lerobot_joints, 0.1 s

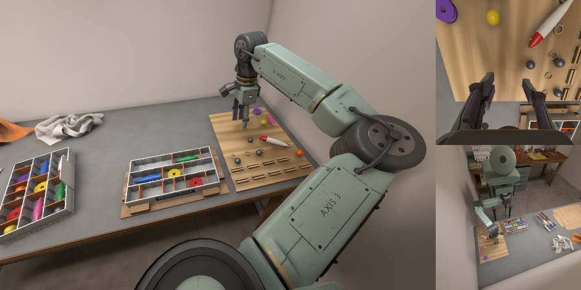R joints 74 105 -78 92 -73 101 -69, 694 -224 879, -1 1 -100, -100 0 1, 54. Torso joints 530. Base. Head -14 46. Camera 234 -20 1261, 67 -17 -72, -24 -97 0
{"j1.pos": 73.7, "j2.pos": 105.1, "j3.pos": -78.4, "j4.pos": 91.8, "j5.pos": -73.3, "j6.pos": 101.0, "j7.pos": -68.9, "grip.pos": 45, "t1.pos": 530.3, "forward.pos": 0.0, "left.pos": 0.0, "turn_left.pos": 0.0, "pan.pos": -14.1, "tilt.pos": 46.0}

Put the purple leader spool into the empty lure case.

{"j1.pos": 68.5, "j2.pos": 104.9, "j3.pos": -81.1, "j4.pos": 78.3, "j5.pos": -76.9, "j6.pos": 101.5, "j7.pos": -78.0, "grip.pos": 45, "t1.pos": 530.3, "forward.pos": -0.2, "left.pos": 0.1, "turn_left.pos": 0.0, "pan.pos": -14.0, "tilt.pos": 46.0}
